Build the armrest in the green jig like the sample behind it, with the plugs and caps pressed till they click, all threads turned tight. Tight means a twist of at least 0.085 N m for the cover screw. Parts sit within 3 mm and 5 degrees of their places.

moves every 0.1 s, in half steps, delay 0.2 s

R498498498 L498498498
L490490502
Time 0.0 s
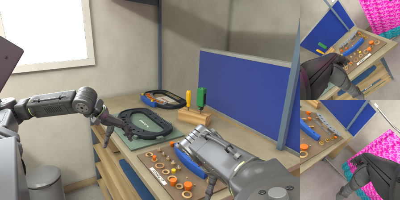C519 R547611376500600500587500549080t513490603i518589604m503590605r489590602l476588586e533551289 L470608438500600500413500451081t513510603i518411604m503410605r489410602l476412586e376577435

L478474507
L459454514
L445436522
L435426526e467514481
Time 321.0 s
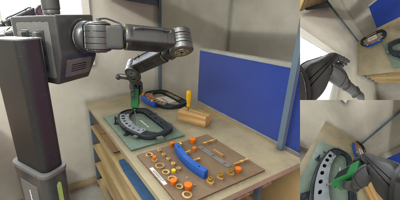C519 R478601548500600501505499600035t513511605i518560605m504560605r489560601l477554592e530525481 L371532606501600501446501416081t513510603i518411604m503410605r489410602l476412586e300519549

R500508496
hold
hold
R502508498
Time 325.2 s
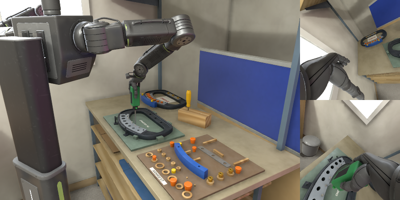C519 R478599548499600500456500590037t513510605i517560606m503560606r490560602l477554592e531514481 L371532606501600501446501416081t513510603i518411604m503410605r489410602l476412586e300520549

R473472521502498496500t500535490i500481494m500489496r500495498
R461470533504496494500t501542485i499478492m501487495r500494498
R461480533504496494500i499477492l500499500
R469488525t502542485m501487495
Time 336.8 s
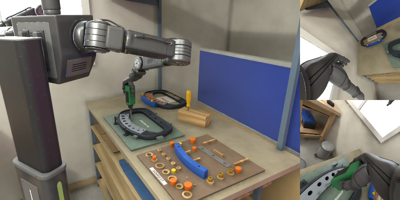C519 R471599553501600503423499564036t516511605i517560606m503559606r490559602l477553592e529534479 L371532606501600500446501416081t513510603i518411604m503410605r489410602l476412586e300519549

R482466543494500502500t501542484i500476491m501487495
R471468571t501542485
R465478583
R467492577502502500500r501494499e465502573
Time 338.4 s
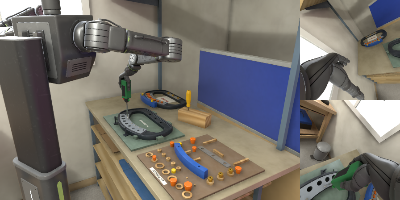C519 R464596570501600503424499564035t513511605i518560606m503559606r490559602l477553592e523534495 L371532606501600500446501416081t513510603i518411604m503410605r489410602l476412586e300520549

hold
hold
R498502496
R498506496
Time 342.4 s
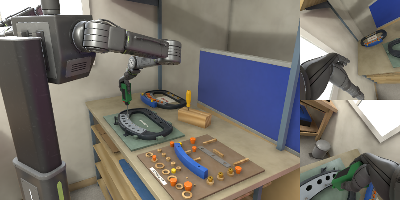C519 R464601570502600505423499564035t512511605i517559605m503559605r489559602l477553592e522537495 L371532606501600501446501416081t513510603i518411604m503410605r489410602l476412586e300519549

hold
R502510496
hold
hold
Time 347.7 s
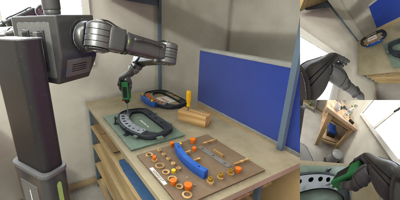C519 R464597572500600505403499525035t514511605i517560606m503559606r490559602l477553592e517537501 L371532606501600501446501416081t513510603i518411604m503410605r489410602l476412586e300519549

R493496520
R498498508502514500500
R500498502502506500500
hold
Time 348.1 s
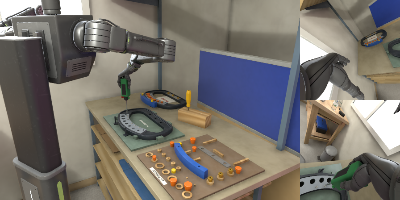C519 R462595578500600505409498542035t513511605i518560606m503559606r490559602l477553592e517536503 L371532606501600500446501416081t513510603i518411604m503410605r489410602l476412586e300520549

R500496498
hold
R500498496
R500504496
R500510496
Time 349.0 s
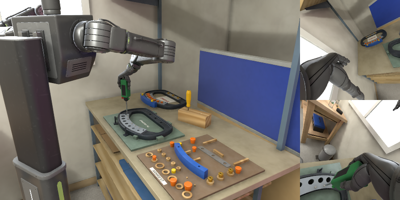C519 R462597578500600505410498543035t513511605i518560606m503559606r490559602l477553592e516537503 L371532606501600501446501416081t513510603i518411604m503410605r489410602l476412586e300520549

hold
hold
hold
hold
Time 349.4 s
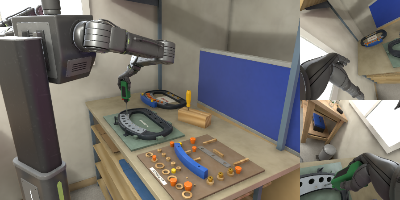C519 R462599578500600505410498543035t513511605i518560606m503559606r490559602l477553592e516538503 L371532606501600501446501416081t513510603i518411604m503410605r489410602l476412586e300520549

hold
R500502496
R500508496
R500512496
R500514496
hold
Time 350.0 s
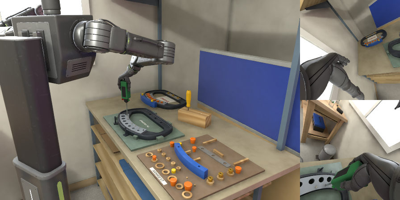C519 R462599578500600505410498543035t513511605i518560606m503559606r490559602l477553592e516538503 L371532606501600501446501416081t513510603i518411604m503410605r489410602l476412586e300519549

R502512498
R502510498
hold
R502508496
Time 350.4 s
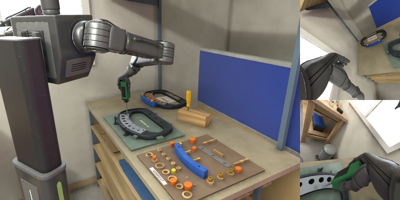C519 R462599578500600506410498543035t513511605i518559606m503559605r490559602l477553592e515538503 L371532605501600501446501416081t513510603i518411604m503410605r489410602l476412586e300519549

hold
R502508496
hold
R500510496
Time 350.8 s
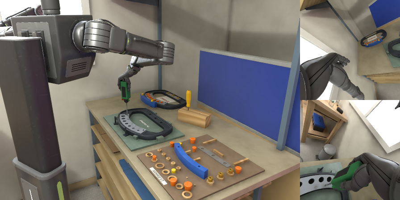C519 R462600578500600505410498543035t513511605i518559606m503559606r490559602l477553592e516539503 L371532606501600501446501416081t513510603i518411604m503410605r489410602l476412586e300519549

hold
hold
hold
hold
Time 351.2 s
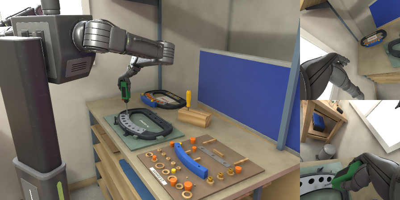C519 R462600578500600506410498543035t513511605i518559606m503559606r490559602l477553592e515539503 L371532606501600501446501416081t513510603i518411604m503410605r489410602l476412586e300519549

hold
R502508496
R502510496
hold
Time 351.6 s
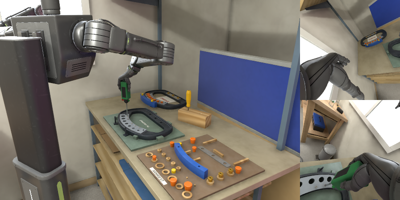C519 R462600578500600505410498543035t513511605i518559606m503559606r490559602l477553592e515539503 L371532606501600501446501416081t513510603i518411604m503410605r489410602l476412586e300519549

hold
hold
hold
hold
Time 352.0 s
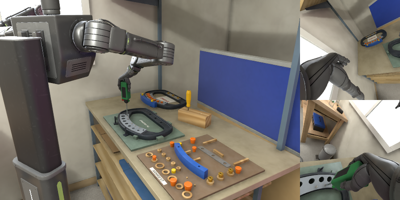C519 R462600578500600506410498543035t513511605i518559606m503559606r490559602l477553592e515539503 L371532606501600501446501416081t513510603i518411604m503410605r489410602l476412586e300519549

R500510496
hold
hold
hold
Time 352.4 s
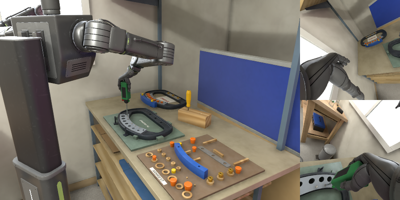C519 R462601578500600506410498543035t513511605i518559606m503559606r490559602l477553592e515539503 L371532606501600501446501416081t513510603i518411604m503410605r489410602l476412586e300519549

hold
R502510496t501542484i499476491r500494498
hold
hold
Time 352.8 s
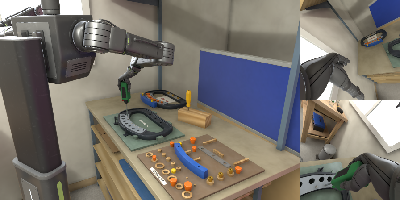C519 R462601578500600505410498543035t513511605i518559606m503559606r490559602l477553592e515539503 L371532606501600501446501416081t513510603i518411604m503410605r489410602l476412586e300519549

R500510496
hold
hold
hold
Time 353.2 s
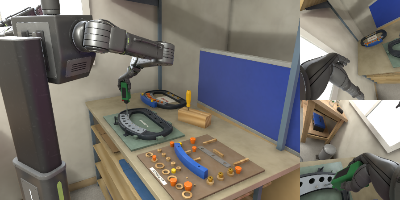C519 R462601578500600505410498543035t512511605i519559606m504559605r489560602l477553592e515539503 L371532606501600501446501416081t513510603i518411604m503410605r489410602l476412586e300519549

R502510496
hold
hold
hold
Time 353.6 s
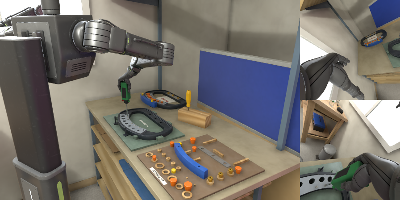C519 R462601578500600505410498543035t512511605i519559606m504559605r489560602l477553592e515540503 L371532606501600501446501416081t513510603i518411604m503410605r489410602l476412586e300519549

R502510496
Rt504542485m500487496
hold
hold
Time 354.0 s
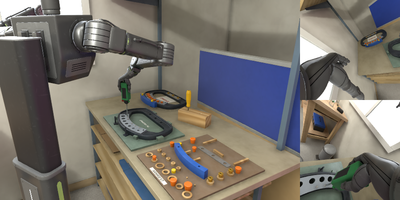C519 R462602578500600505410498543035t511511605i519558605m504559605r489560602l477553592e515540503 L371532606501600501446501416081t513510603i518411604m503410605r489410602l476412586e300519549

R500510498
hold
hold
R502510498t509543485i498478492r500493498
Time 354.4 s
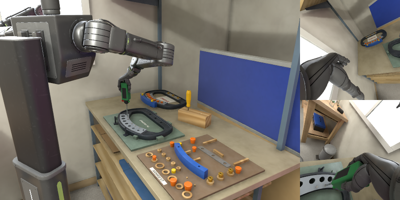C519 R462602578500600505409498542035t509511604i519558605m503560606r490561602l477553592e515540503 L371532606501600501446501416081t513510603i518411604m503410605r489410602l476412586e300519549

hold
Rt515543485i497480492m500485495r500492498
hold
Rt516543485r501492498
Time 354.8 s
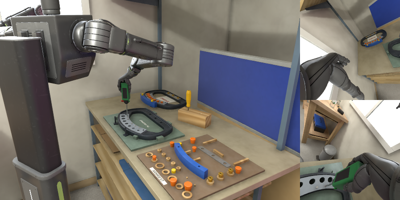C519 R462602578499600505409497541035t505511604i520557605m504561606r489563602l477553592e515540503 L371532606501600501446501416081t513510603i518411604m503410605r489410602l476412586e300519549

hold
R504510498t518543485i499480493
hold
Rt519543484
hold
R504510498500502498500t519541486i498481494m498486495r500493498
R504508496500492498500t519536490i498484495m498487496r500493499
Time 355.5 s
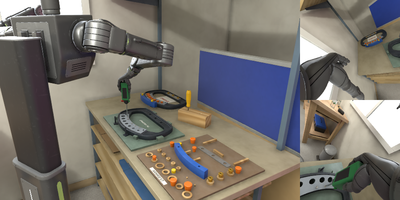C519 R462602578500600505409498541035t506511604i518557605m505561606r490564602l477553592e515540503 L371532606501600501446501416081t513510603i518411604m503410605r489410602l476412586e300519549

R504504496500480498500t518532492i498486496m498488496r500494499
R504502496500470498500t517529494i499487497m499489497
R504500496500464500500t515527494i499488497m500490497
R504500496500460500500t513525495i500489497m500491497
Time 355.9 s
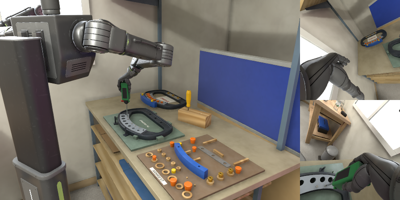C519 R462602578500600505405498532036t509510604i517559605m503560606r489563602l477553592e514541504 L371532606501600501446501416081t513510603i518411604m503410605r489410602l476412586e300519549

R502500496500460500500t510524496
R502498494500468500500t508523496m500492498
R500496494500476500500t505522496
R500492496500482500500t503521496
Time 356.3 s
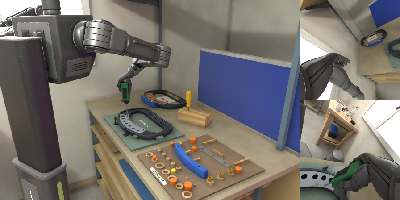C519 R463601578499600505400498509036t517511605i517560606m502559605r489559601l477553592e510542507 L371532606501600501446501416081t513510603i518411604m503410605r489410602l476412586e300519549

R500490496500484500500
R500486498500486500500t500520497r500500501
R500482496500488500500
Rt497520497m501494498
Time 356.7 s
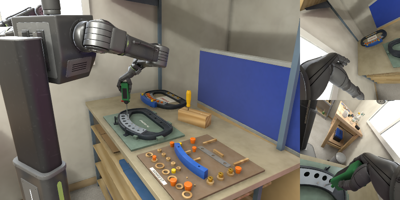C519 R463601578498600504400498501036t519511605i517560606m502559606r489558601l477553592e509542509 L371532606501600500446501416081t513510603i518411604m503410605r489410602l476412586e300520549

Rt496520497r500499500
hold
Rt497520497
hold
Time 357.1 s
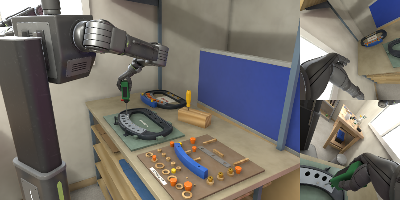C519 R462599577498600504400498498036t516510605i517560606m503559606r489558602l477553592e509541510 L371532606501600501446501416081t513510603i518411604m503410605r489410602l476412586e300520549

Rt497520496
R500492496t497525495i500486496m501492497r501498500
R502472496t499536489i500480494m501489496r501497499
R506450496t500543485i500476492m501487495r501495499e512470500
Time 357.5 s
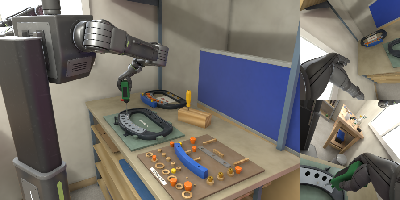C519 R462599577498600504400498498036t515510605i517560606m503559606r489559602l477553592e509541510 L371532606501600500446501416081t513510603i518411604m503410605r489410602l476412586e300520549

R518436497500508500500t501543484r500495499
R532436495498518500500
R552450492498532500500
R568462491496542500500
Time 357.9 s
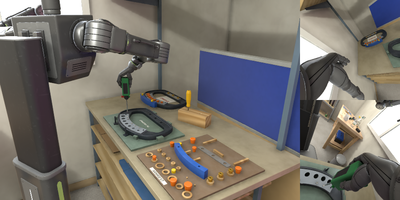C519 R465591577498600504400498503035t514511605i518560606m503559606r490559602l477553592e511537508 L371532606501600500446501416081t513510603i518411604m503410605r489410602l476412586e300519549

R580472491496548500500
R586478491496550500500
R586482491496552500500e540478449
R586484491496552498500
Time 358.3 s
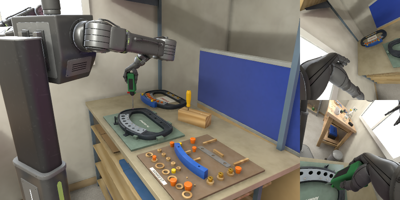C519 R476587576499600502403499524035t514511605i518560606m503559606r490559602l477553592e518534501 L371532606501600501446501416081t513510603i518411604m503410605r489410602l476412586e300519549

R586484491496552498500t500542485m500486495
R588484491498552498500
R588488489500552500500
R588488489500552500500
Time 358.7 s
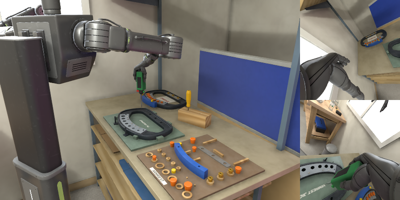C519 R489585576500600500414500550035t513511605i518560606m503559606r489559602l477553592e524531494 L371532606501600500446501416081t513510603i518411604m503410605r489410602l476412586e300519549

R588490489500552500500
R588492489500552500500
R588494491500552500500e517484463
R586494491502552500500e515484465
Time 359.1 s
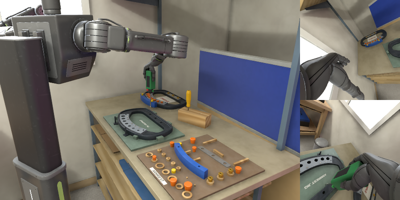C519 R504584574500600500433500575035t513511605i518560606m503560606r489559602l477553592e528529486 L371532606501600501446501416081t513510603i518411604m503410605r489410602l476412586e300519549

R588494491502552498500e515480469
R586496489500552498500
R586496489500552498500
R586496489500552500500
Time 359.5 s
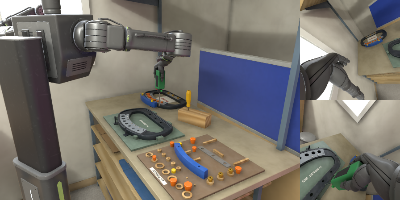C519 R518584574500600500456500590035t513511605i518560606m503560606r489559602l477553592e530527481 L371532606501600501446501416081t513510603i518411604m503410605r489410602l476412586e300520549

R586496491502552500500
R588498491502552500500
R586498491502552500500
R588500491500552500500
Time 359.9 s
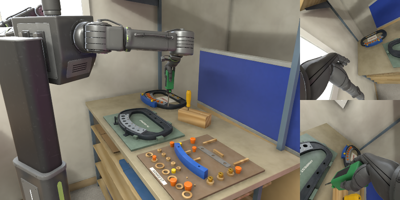C519 R531584573500600500483500599035t513511605i518560606m503560606r489559602l477553592e531525477 L371532606501600501446501416081t513510603i518411604m503410605r489410602l476412586e300520549

R588500489500552498500
R588500489500552498500
R590500489500552496500e500490510
R594502492500552494500e496490512
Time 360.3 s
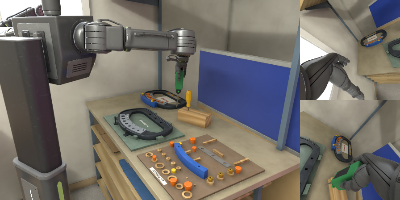C519 R543584572500600500507500600035t513511605i518560606m503560606r489559602l477553592e532525476 L371532606501600501446501416081t513510603i518411604m503410605r489410602l476412586e300520549

R596502492500552494500e495494524
R596502492500552494500e493496528
R594504490500552494500
R590506491500552492500t500542484m501486494r500494498
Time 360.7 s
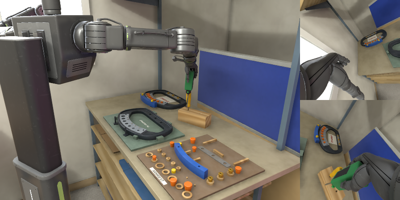C519 R558585571502600500534500594035t513511605i518560606m503560606r489559602l477553592e531524478 L371532606500600501446501416081t513510603i518411604m503410605r489410602l476412586e300520549

R572516493500548492500
R552526494500542494500
R528524495500528496500
hold
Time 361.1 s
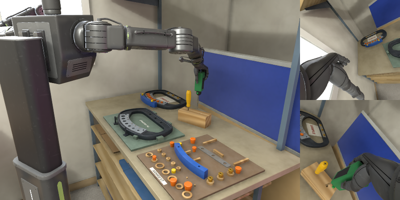C519 R572588570505600499560498580035t511511605i518559606m503560606r489560602l477553592e530525483 L371532606500600501446501416081t513510603i518411604m503410605r489410602l476412586e300520549

hold
R498498498500502498500
hold
hold
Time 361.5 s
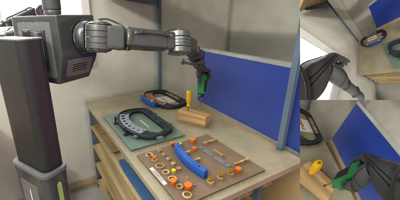C519 R573590570506600499563497578035t511511605i518559606m503560606r489560602l477553592e529526484 L371532606500600501446501416081t513510603i518411604m503410605r489410602l476412586e300520549

R498496498
hold
Rt503542485r501494499
hold
R496496496
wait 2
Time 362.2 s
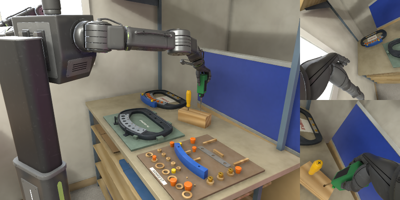C519 R573590570506600499563497578035t511511605i518559606m503560606r490560602l477553592e529526484 L371532606500600501446501416081t513510603i518411604m503410605r489410602l476412586e300520549

hold
R500506498500504500500
R502518500500508498500
R502524500
